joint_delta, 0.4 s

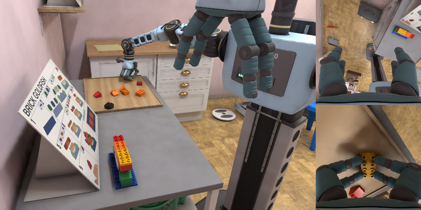R joints 75 103 -111 45 -61 68 -89, 141 -778 5, 0 1 -100, -90 -43 0, 20, tips 19 -18 109, 19 18 108, -19 18 108, -19 -18 108. L joints 127 6 -112 26 -58 115 -70, 559 163 405, 0 0 -100, 0 -100 0, 112, tips 19 66 131, 19 -66 131, -19 -66 131, -19 66 131. Torso joints 679. Base. Camera 837 367 511, -56 -69 -45, -79 61 4

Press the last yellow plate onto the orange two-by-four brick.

R489598632723361537692485t500504498i500495497m500495498r500505498 L500499500495499502497500 B500500500
